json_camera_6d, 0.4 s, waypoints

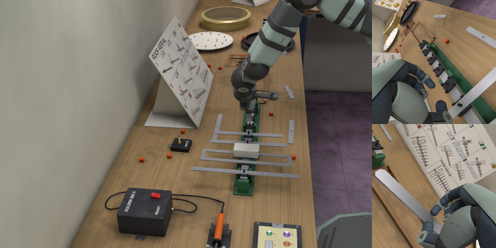R 354 -301 1781, 5 86 51, -100 6 0, 6, tips 15 26 90, 16 50 92, 5 38 53, -8 35 47. L 195 -20 1438, 7 86 51, -15 52 -84, 14, tips 14 -21 90, 14 -58 92, 5 -37 62, -9 -34 55. Base. Camera 1638, -5 -86 -51
{"right": {"position": [0.354, -0.301, 1.781], "rotation": [0.035, 0.511, -0.859, -0.998, 0.065, -0.002], "gripper": 0.006, "thumb": [0.015, 0.026, 0.090], "index": [0.016, 0.050, 0.092], "middle": [0.005, 0.038, 0.053], "ring": [-0.008, 0.035, 0.047]}, "left": {"position": [0.195, -0.020, 1.438], "rotation": [0.986, 0.023, -0.167, -0.154, 0.517, -0.842], "gripper": 0.014, "thumb": [0.014, -0.021, 0.090], "index": [0.014, -0.058, 0.092], "middle": [0.005, -0.037, 0.062], "ring": [-0.009, -0.034, 0.055]}, "base": [0.000, 0.000, 0.000]}

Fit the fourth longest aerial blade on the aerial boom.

{"right": {"position": [0.287, -0.226, 1.661], "rotation": [0.223, 0.490, -0.843, -0.973, 0.160, -0.165], "gripper": 0.000, "thumb": [0.015, 0.031, 0.088], "index": [0.016, 0.045, 0.089], "middle": [0.005, 0.038, 0.053], "ring": [-0.008, 0.035, 0.047]}, "left": {"position": [0.194, -0.024, 1.435], "rotation": [0.987, 0.037, -0.158, -0.154, 0.510, -0.846], "gripper": 0.014, "thumb": [0.014, -0.021, 0.091], "index": [0.014, -0.058, 0.092], "middle": [0.005, -0.037, 0.062], "ring": [-0.009, -0.034, 0.055]}, "base": [0.000, 0.000, 0.000]}
